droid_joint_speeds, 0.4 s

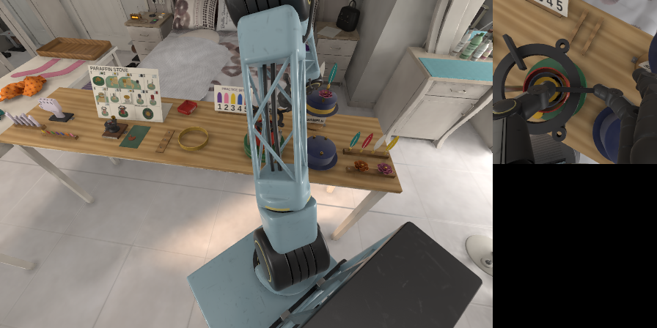R joints 15 28 -39 118 72 35 2, 575 -438 240, 48 -11 -87, -30 -95 -5, 57, tips 0 -42 176, 30 95 176, 0 38 178, -30 94 176. Torso joints 567. Base. Camera 2 160 871, 50 -35 -79, -57 -82 0

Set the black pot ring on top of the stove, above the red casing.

[0.00, 0.01, 0.01, 0.00, 0.02, -0.01, -0.01, 0.73, 0.000, 0.000, 0.000, 0.000, 0.000, 0.000, 0.000, 0.000, 0.000, 0.000, 0.000, 0.000, 0.000, 0.000, 0.000, 0.000]
